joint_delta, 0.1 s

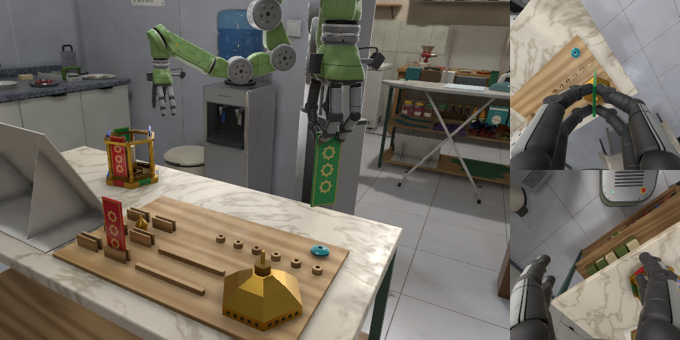R joints 13 -26 87 56 109 161 6, 451 -283 1001, 0 0 -100, 0 100 0, 126, tips 18 -74 147, 18 74 147, -18 74 147, -18 -74 147. L joints 57 36 68 13 110 159 -41, 381 651 1139, 0 0 -100, 7 100 0, 0, tips 19 6 147, 18 -8 146, -18 -8 146, -18 7 146. Torso joints 760. Base. Camera 789 1179 1315, -42 -84 -35, -90 44 3

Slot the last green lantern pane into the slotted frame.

L442454566486466540537500t500483491i500526485m500520490r500482491
